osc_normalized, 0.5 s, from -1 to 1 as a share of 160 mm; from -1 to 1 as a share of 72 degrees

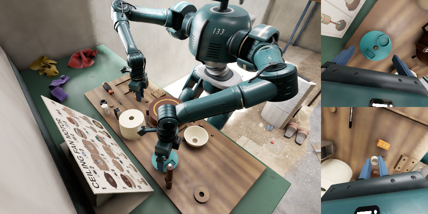R 425 -115 883, 0 0 -100, -88 -48 0, 21. L 547 212 889, 1 0 -100, -87 -48 -1, 110. Base. Camera 784 460 1485, -46 -54 -71, -75 66 -1

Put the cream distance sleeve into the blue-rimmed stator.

[-0.151, 0.560, 0.395, 0.000, 0.000, 0.000, 0.69, 0.000, 0.000, 0.000, 0.000, 0.000, 0.000, -1.00, 0.000, 0.000, 0.000]
